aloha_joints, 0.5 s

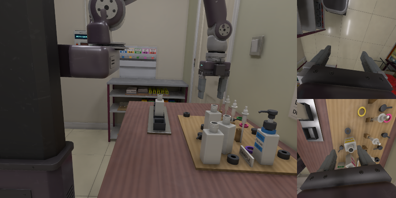R joints 84 49 -11 123 1 19 88, 102 -553 163, 1 1 -100, 12 -99 -1, 65. L joints 9 26 6 107 0 40 -9, 442 245 273, 0 0 -100, 0 100 0, 94. Torso joints 841. Base. Camera -554 -312 310, 97 -2 -25, -1 -100 4
[0.150, 0.460, 0.111, 1.872, 0.002, 0.700, -0.152, 1.00, 1.462, 0.858, -0.188, 2.141, 0.022, 0.337, 1.539, 0.69, 0.841, 0.000, 0.000, 0.000]

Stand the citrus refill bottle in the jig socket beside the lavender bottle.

[0.150, 0.459, 0.112, 1.873, 0.001, 0.699, -0.150, 1.00, 1.490, 0.899, -0.187, 2.080, 0.001, 0.349, 1.517, 0.69, 0.841, 0.000, 0.000, 0.000]
